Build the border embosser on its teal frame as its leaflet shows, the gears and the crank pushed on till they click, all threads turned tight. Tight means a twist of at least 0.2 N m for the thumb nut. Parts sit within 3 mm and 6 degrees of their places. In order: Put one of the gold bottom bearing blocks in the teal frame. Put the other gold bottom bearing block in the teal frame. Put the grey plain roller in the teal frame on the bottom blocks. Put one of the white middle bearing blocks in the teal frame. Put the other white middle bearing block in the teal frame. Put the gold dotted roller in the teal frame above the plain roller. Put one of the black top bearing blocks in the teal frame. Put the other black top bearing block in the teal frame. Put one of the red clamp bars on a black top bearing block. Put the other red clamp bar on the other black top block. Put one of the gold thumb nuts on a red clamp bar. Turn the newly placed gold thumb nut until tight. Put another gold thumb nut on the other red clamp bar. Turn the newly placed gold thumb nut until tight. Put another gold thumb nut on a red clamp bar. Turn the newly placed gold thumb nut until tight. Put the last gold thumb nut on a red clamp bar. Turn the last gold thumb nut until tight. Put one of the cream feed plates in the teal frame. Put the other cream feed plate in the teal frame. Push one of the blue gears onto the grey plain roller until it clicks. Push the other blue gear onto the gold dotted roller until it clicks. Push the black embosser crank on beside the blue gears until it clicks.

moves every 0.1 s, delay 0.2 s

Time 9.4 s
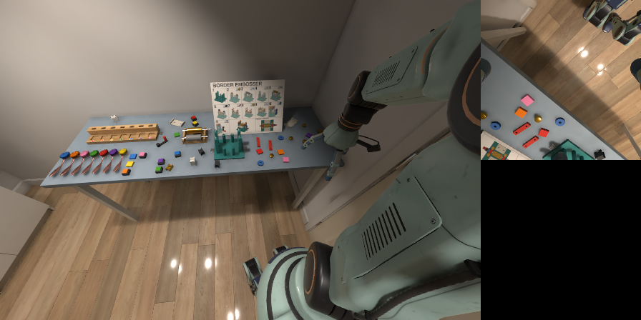C552 R576611339500600500406500467142t500418647i571541647m429541647e548505269

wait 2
R500499500
Re499505497
Re498509496
Re498511495
Re497511494
Re497513494
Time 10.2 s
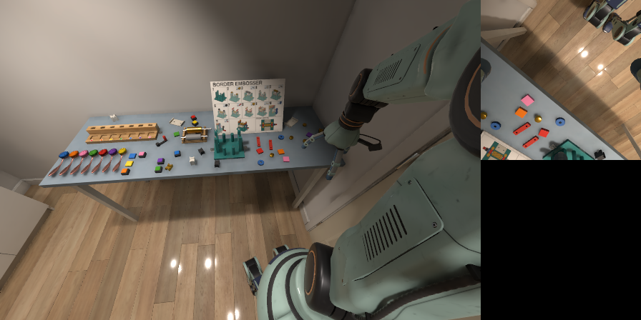C552 R576609339500600500406500467142t500418647i571541647m429541647e547506267

Re497515494
Re497516494
R500499500e497517493
Re497518493
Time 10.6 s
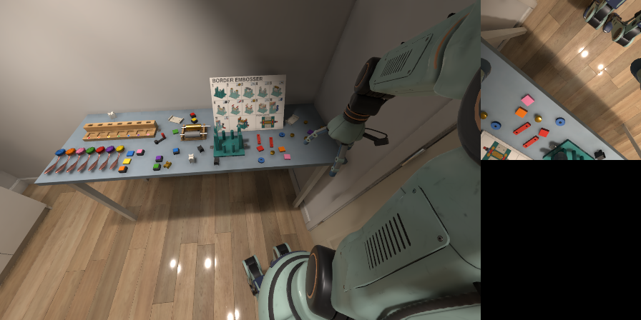C552 R576602339500600500406500467142t500418647i571541647m429541647e546505264

Re497519494
Re497520495
Re497519495
Re497519495
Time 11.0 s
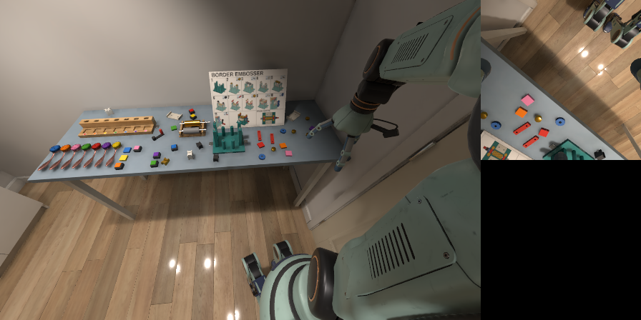C552 R577593339500600500406500467142t500418647i571541647m429541647e544505261

R500500499e497519496
Re497519497
Re496519498
Re496520498
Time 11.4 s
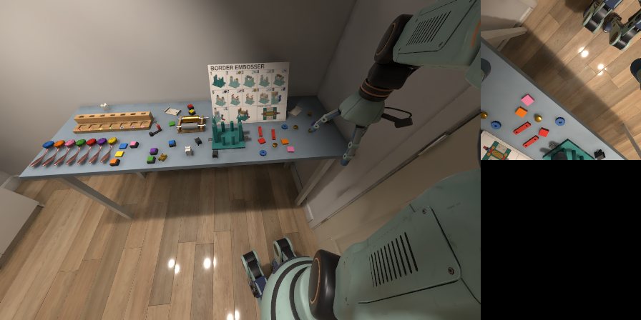C552 R577585338500600500406500467142t500418647i571541647m429541647e543504259

Re496521499
Re496522500
Re495522500
R499500500e495522501
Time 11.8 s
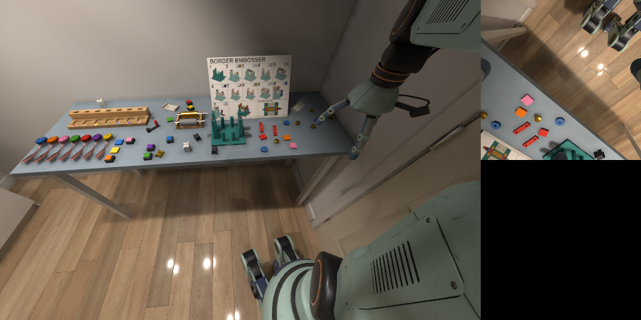C552 R578575336500600500406500467142t500418647i571541647m429541647e542504256

R499501500e495522502
R500501500e495523503
Re495520503
Re496515503
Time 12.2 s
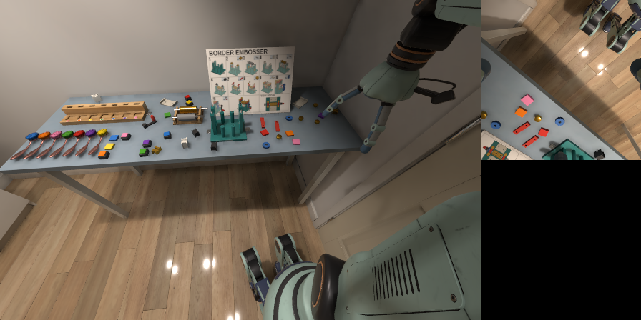C552 R578567334500600500406500466142t500418647i571541647m429541647e540506255

R500501500e498511502
Re498509502
hold
R500501500e499505501
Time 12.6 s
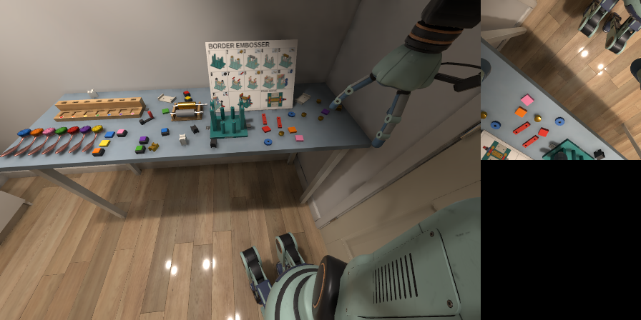C552 R579561332500600500406500466142t500418647i571541647m429541647e540504254

hold
hold
hold
hold
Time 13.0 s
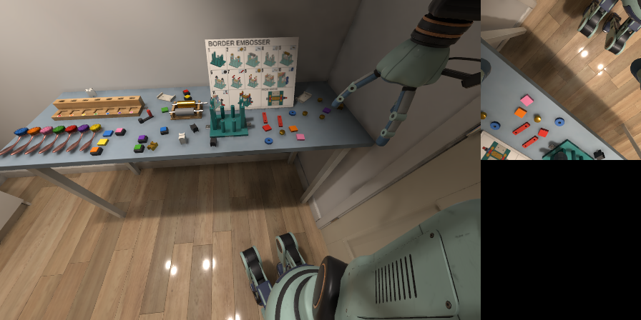C552 R579559331500600500406500466142t500418647i571541647m429541647e540504253

hold
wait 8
R494501502500502500500t500509500i492495500m508495500
R492502502t500512500i490494500m510494500
Rt500511500i490495500m510495500
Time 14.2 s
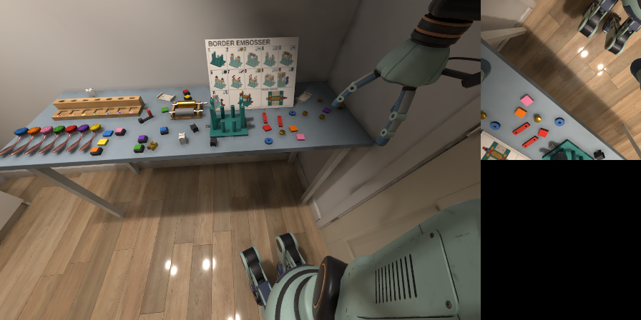C552 R579560332500600500406500467142t500418647i571541647m429541647e540504253

R500500500t500508499i491495499m509495499
Rt500506500i491495500m509495500
Rt500505500i491494500m509494500
Rt500506500i490494500m510494500
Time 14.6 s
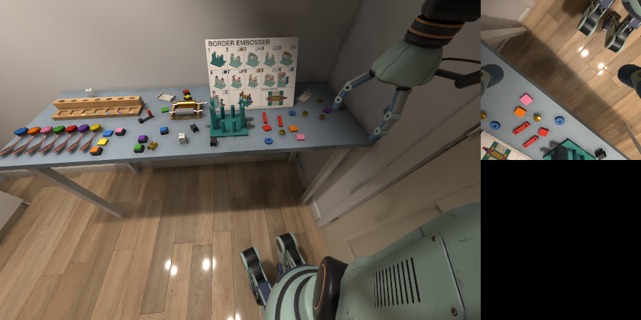C552 R577560332500600500405500468114t500434647i556532647m444532647e540504253

Rt500507500i490494500m510494500
Rt500508500i490495500m510495500
Rt500508500i496498500m504498500
Rt500508500i496498500m504498500
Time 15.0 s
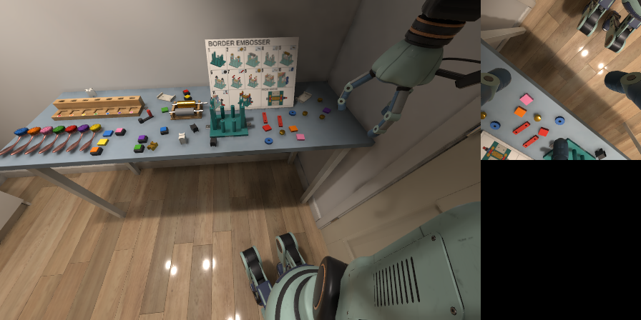C552 R577560332500600500405500468094t500440647i546526647m454526647e540504253

Rt500508500
Rt500501500i494496499m506496499
Rt500514498i478487495m522487495
R499501501500501500500t500506499i493496499m507496499
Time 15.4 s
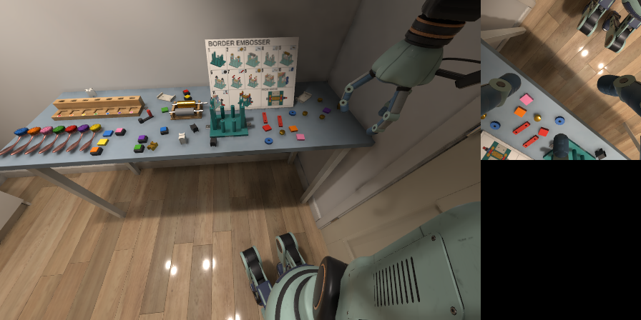C552 R577560332500600500405500468081t500450647i541524647m459524647e540504253

R497504509500503500500t500502500i505503501m495503501
R493508518500506499500
R488513526500509499500
R481516528500512500500
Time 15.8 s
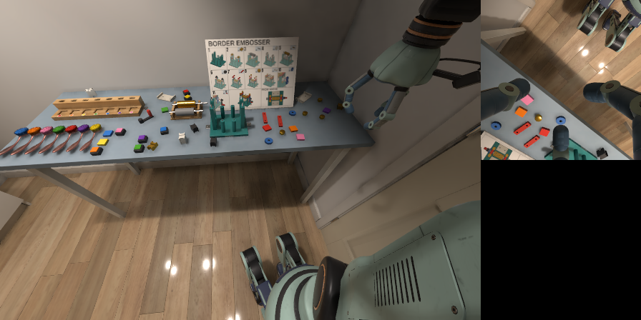C552 R576562336501600500404501473071t500454646i537521647m463521647e541504255

R467518521500516499500
R454518509500518499500
R448515495501518499500
R446514486501517500500
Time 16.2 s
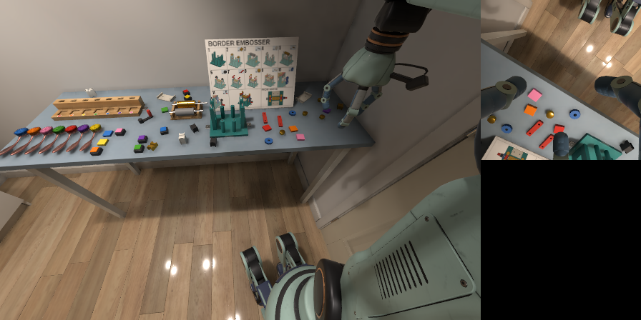C552 R562569344502600499400502495077t500453647i540523647m460523647e544505259

R446513481501517500500
R447512482500516500500
R447512482500516500500
R447512482500516500500
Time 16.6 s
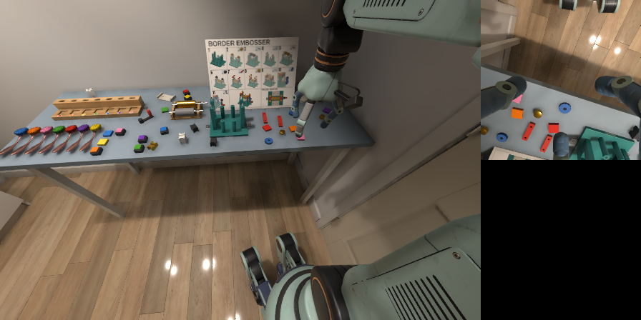C552 R538575338504600499402504520077t500453647i540523647m460523647e547504252

R447512482500516500500
R446512482500516501500
R446513482501516501500
R447512482501516500500
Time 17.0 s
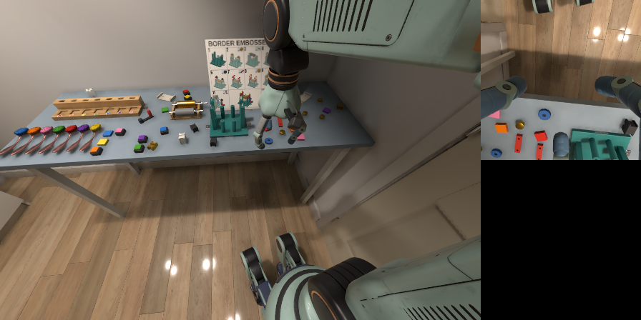C552 R518580331505600499409506540077t500453647i540523647m460523647e551504254

R446512482500517500500
R446513483500516500500
R446513482500516500500
R447512482500516500500
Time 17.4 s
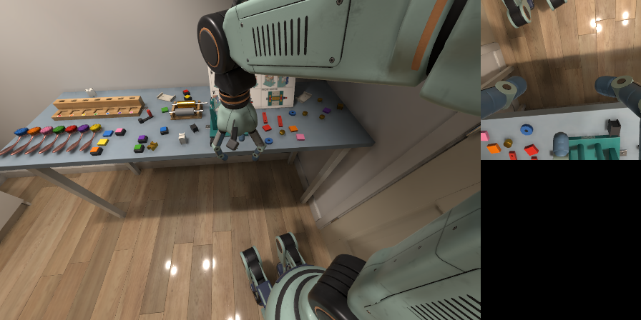C552 R494585323507600499421506562077t500453647i540523647m460523647e547505262

R446512483500516500500
R446512483500516500500
R446512483501516500500
R446513483501516500500
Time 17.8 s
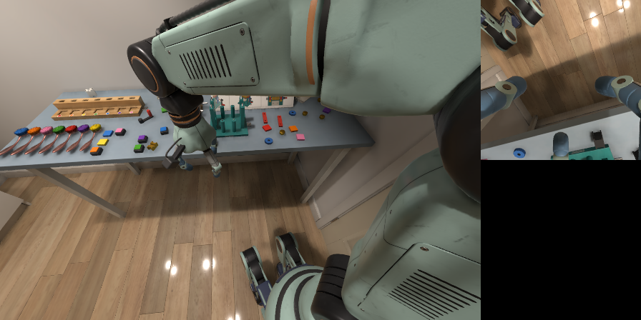C552 R471590315508600498438507578077t500453647i540523647m460523647e535509271

R446513483501516500500
R446512483501516500500
R449512483501516500500
R454511485500514500500
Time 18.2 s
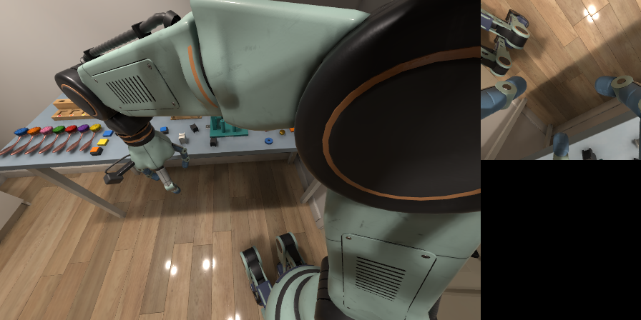C552 R444596307509600497462506592077t500453647i540523647m460523647e517516275

R461509488500512500500
R470507491501509500500
R478505493501506500500
R484504495500504501500
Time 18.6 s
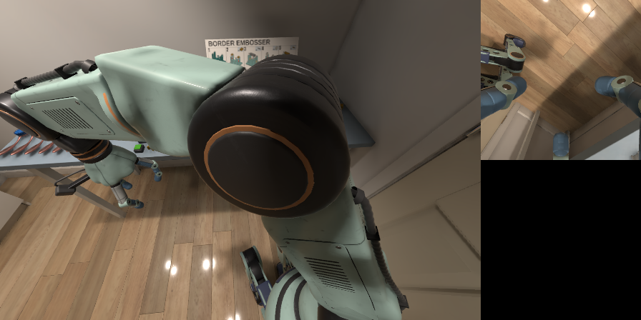C552 R429600301510599497478506597077t500453647i540523647m460523647e503524276

R492502497500503501500
R498500499
hold
hold
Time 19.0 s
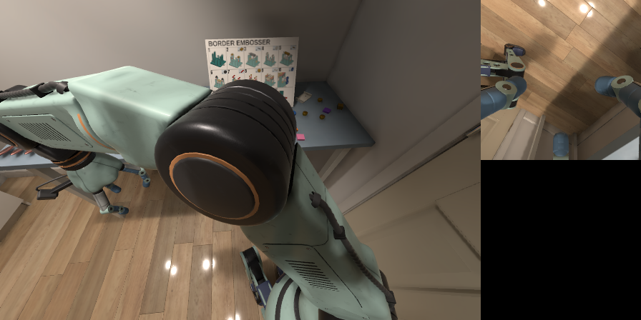C552 R423601300510599497484505599077t500453647i540523647m460523647e499526276

hold
B507499500
B518496500
B531493500
R500501503 B542491500
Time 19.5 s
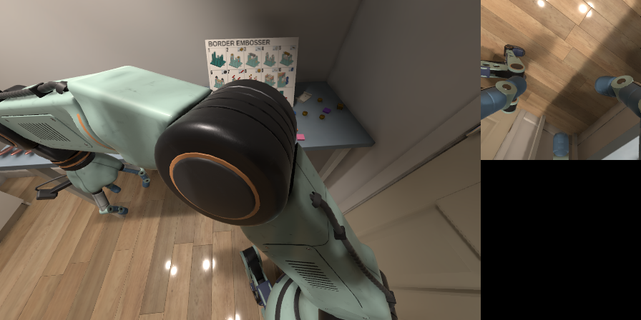C552 R423601300509600497484504599077t500453647i540523647m460523647e500526277

B551490500
B557488500
B561487500
B561487500
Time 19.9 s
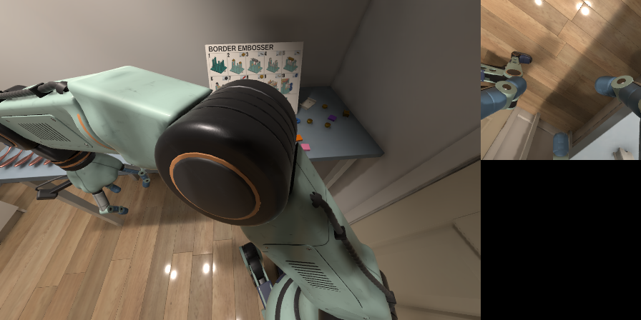C552 R423601300509600497484505599077t500453647i540523647m460523647e500526276

B559488500
B555489500
B548490500
B539492500
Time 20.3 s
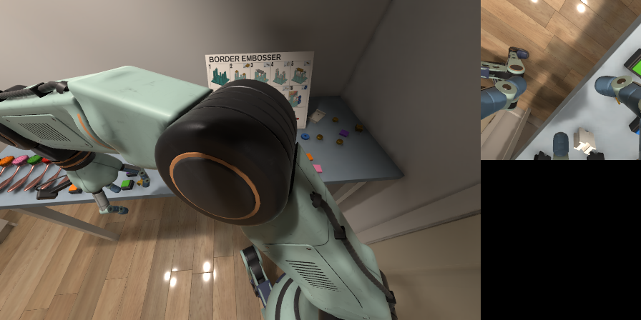C552 R423601300509599497484505599077t500453647i540523647m460523647e500526275

B528494500
B515497500
hold
hold
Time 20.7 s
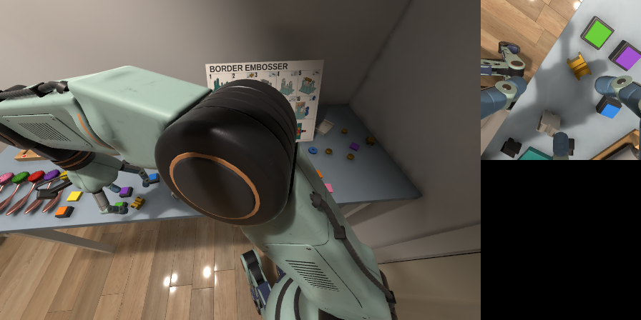C552 R423602299509599496484505599077t500453647i540523647m460523647e500526276

hold
hold
hold
hold
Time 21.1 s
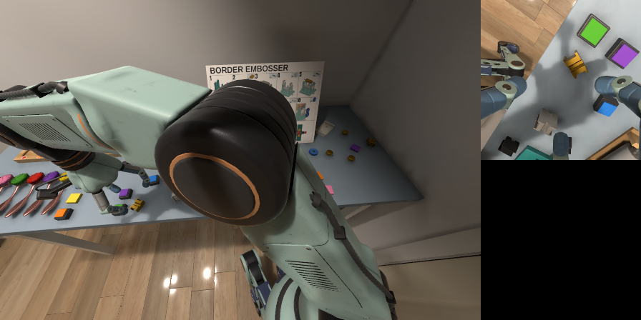C552 R423601300509599497484505599077t500453647i540523647m460523647e500526276

R500506500
R500511500
R500512500
R501509500
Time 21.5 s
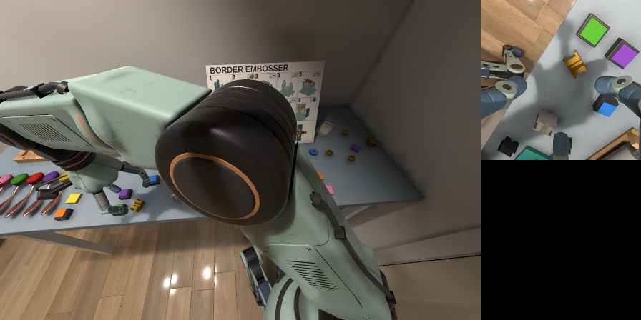C552 R423603300509599497484505599077t500453647i540523647m460523647e499527276

R500505500
hold
hold
hold
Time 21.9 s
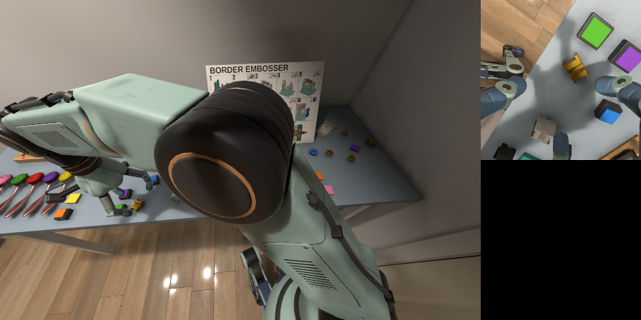C552 R423606300510599497484505599077t500453647i540523647m460523647e499527276

R500508499500499500500
R499517498500498500500
R499523498499498499500
R498524498499498500500
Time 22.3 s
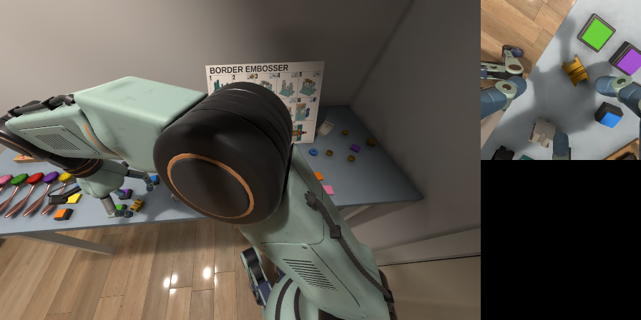C552 R423611299510599497482505598077t500453647i540523647m460523647e498528276

R499522498500498500500
R500518499
R500514500
R500511500
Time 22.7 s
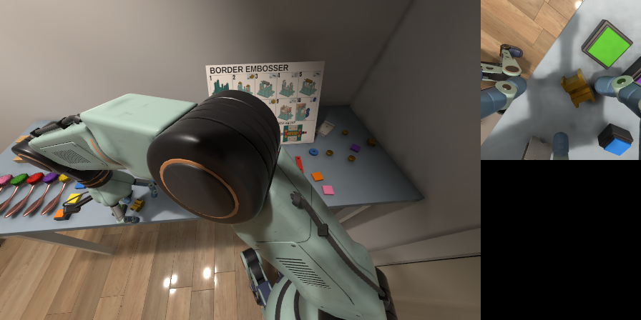C552 R422619298510599496480506598077t500453647i540523647m460523647e496530277

R500508500
R500507500
Ri502501501
Rt500505500i496498501m504497500
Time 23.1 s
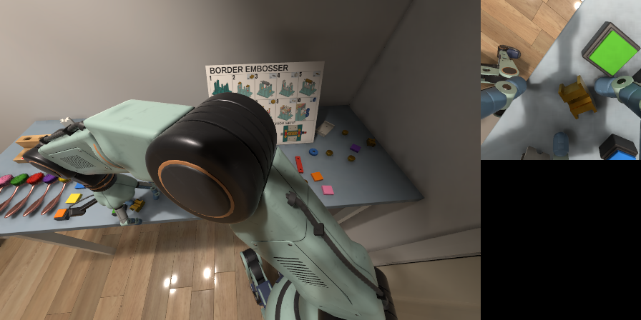C552 R422622299509600497480505598076t500453647i539522645m460523647e495530277

hold
Rt500505500i496498501m504497500
Rt500505500i496498501m505498500
R502505499t500505500i496498501m505498500
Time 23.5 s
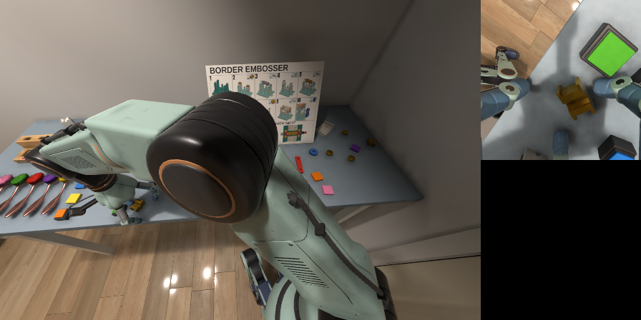C552 R422622299508600497480505598069t500458647i538522646m463521647e496530277

Rt500505500m505498500
Rt500505500i500500501m505497500
Rt500505500m505497500
Rt500505500m505497500
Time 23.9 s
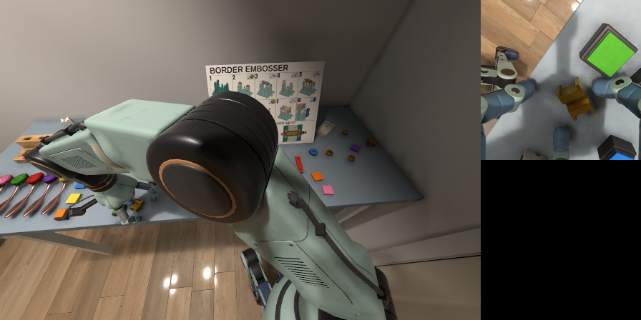C552 R422622299508600497480504598060t500465647i538522646m469518647e496530277

Rt500505500i500500501m505497500
Rt500505500i500500501m505497500
Rt500505500m505497500
Rt500505500m505497500
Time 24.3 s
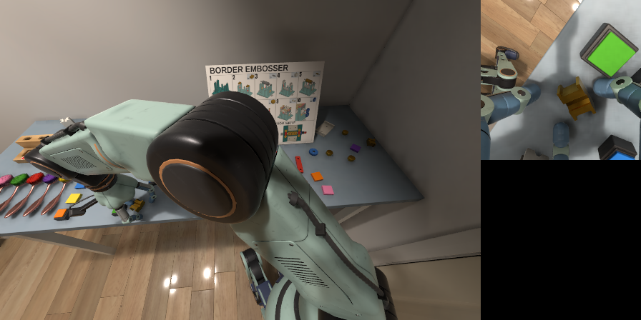C552 R422622299508600497480504598052t500471647i538522646m475515647e496530277

Rt500505500m505497500
Rt500505500m505497500
Rt500505500m505497500
Rt500505500m505497500
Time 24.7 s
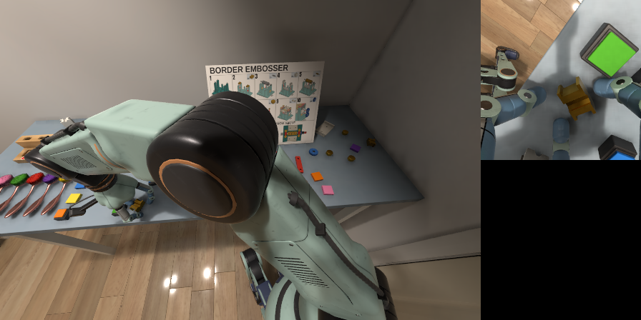C552 R422622299508600497480504598045t500476647i538522646m480512647e496530277

Rt500505500m505497500
Rt500505500m505497500
Rt500505500m505497500
Rt500505500m505497499
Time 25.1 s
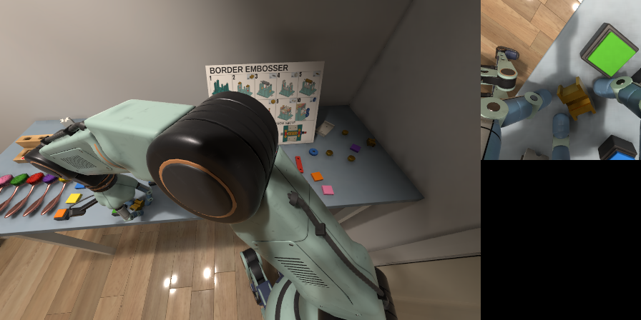C552 R422622299508600497480504598035t500483647i538522646m486508647e496530277

Rt500505500m505497499
Rt500505500m505497500
Rt500505500m504497500
Rt500505500m504497500
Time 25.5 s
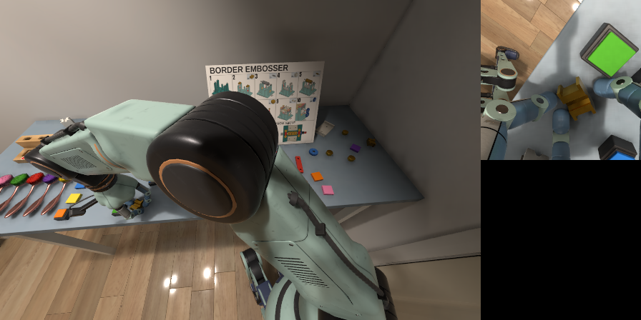C552 R422622299508600497480504598027t500489647i538522646m492505647e496530277

Rt500505500m504497500
Rt500501499i498499501m502499499
Rt500504498i495497501m506497497
Ri494496500m506496496
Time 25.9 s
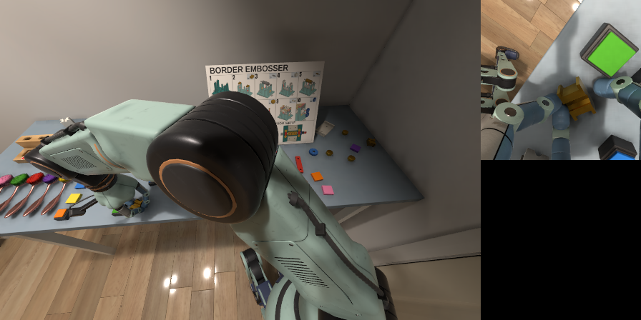C552 R422622299508600497480504598023t500493647i538522646m495504647e496530277

hold
hold
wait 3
Rm504497497
Ri498499501
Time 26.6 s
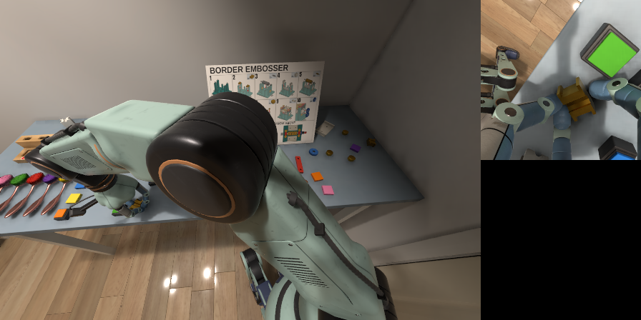C552 R422622299509600497480505598019t500493646i534520645m495505646e496530277

hold
Rt500502498
hold
hold
Rt500502499
hold
Rm503497498
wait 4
Rt500502499
hold
hold
Rm503498498
hold
R502505500
hold
R502504499
hold
R501503499
R501503500t500501499
R501502500500499499500
R502502499501499504500
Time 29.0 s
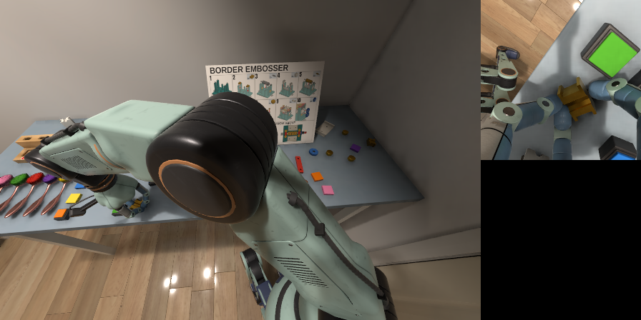C552 R422622298509600497480505598019t500493646i534520645m495505646e496530277

R502502499503500508500
R501501500502500506500
R498499501t500502499
hold
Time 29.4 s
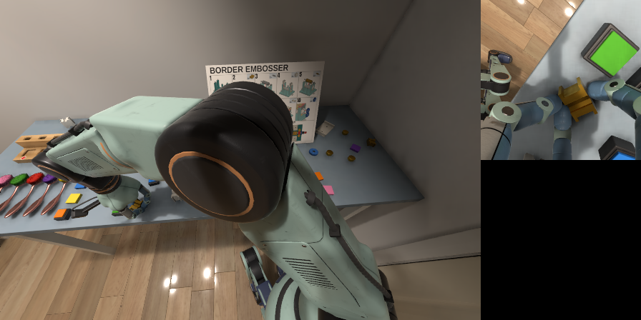C552 R422623298501600500479500598019t500492646i533519646m496505646e500527277

R500499500500500500500
Rt500500501i497498501m500500501
R500500500
Rt500501501i497498501
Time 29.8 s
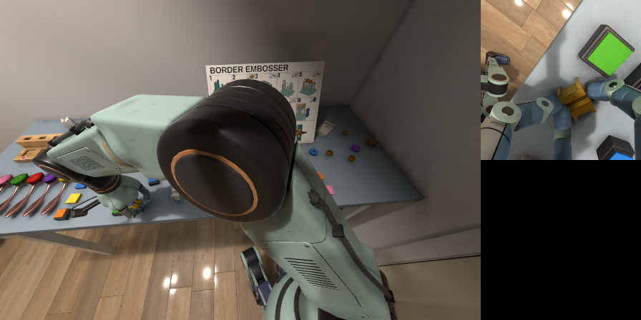C552 R422622298500600500479500598019t500492646i532519646m495505646e500527277

Rt500499499i499499499m501499498
Rt500501498i497498499m504497497
hold
Rt500504498i494497499m506496497
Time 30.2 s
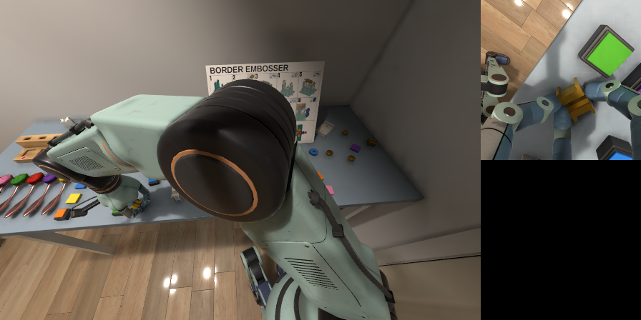C552 R422622299501600500479500598017t500492646i530517646m495504646e500527277

R500499500t500503499i497498499m504497498
R500498500
R500497500t500504499i496498499m506496497
R500494500t500506498i493496498m509495495
R500486500m509494495
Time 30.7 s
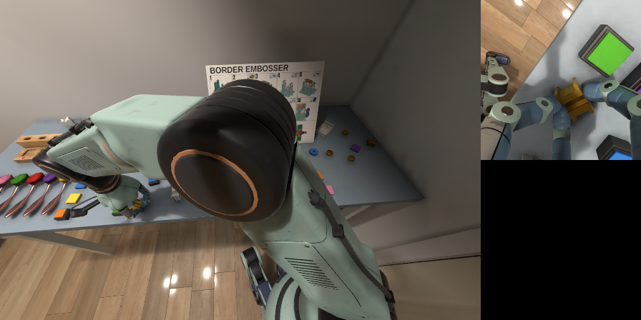C552 R422622299501600500479500598016t500492646i529516646m495504646e500527277

R500477500t500506497
R500467500i493497498
R500459500
R500450500
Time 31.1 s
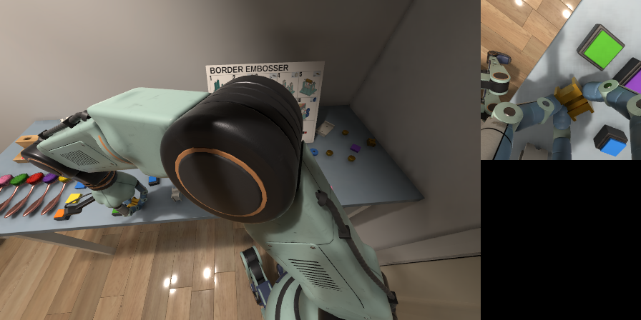C552 R422615299500600500479500598015t500493646i529516646m495504647e502524275

R502444501
R510446505500499500500
R521452511500497500500
R535468519500494500500
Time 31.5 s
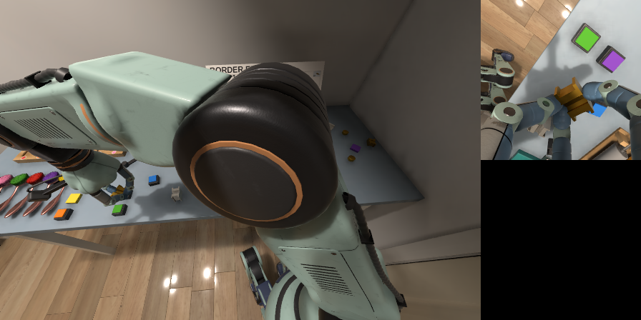C552 R423590300500600500478500598015t500493646i529516646m495504647e507521274

R545486525500492499500
R550496528500492499500
R551499528500492499500
R551500528501491499500
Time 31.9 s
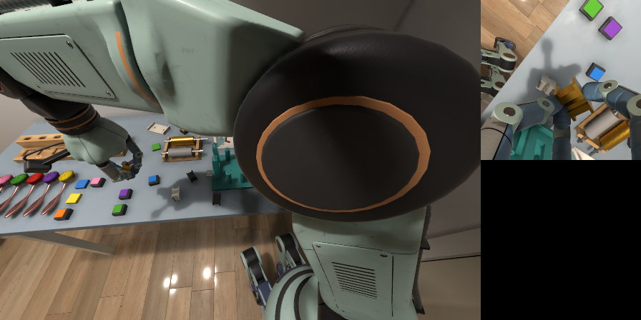C552 R441581310500600500468500595015t500493646i529516646m495504647e521514274

R552500529501491499500
R551500529500491499500
R550500528500491499500
R548502527501491499500
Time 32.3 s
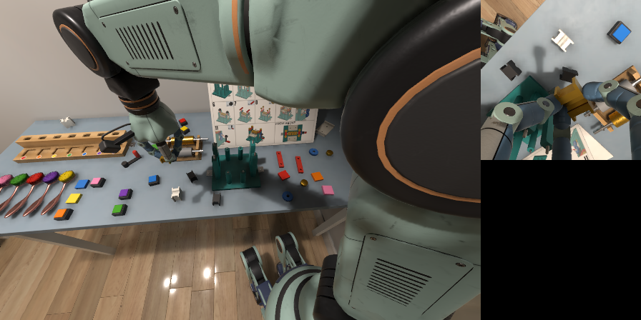C552 R461581321500600500457500591015t500493646i529516646m495504647e535509271

R544505524501492499500
R532511518500495499500
R520516512500497499500
R509518506
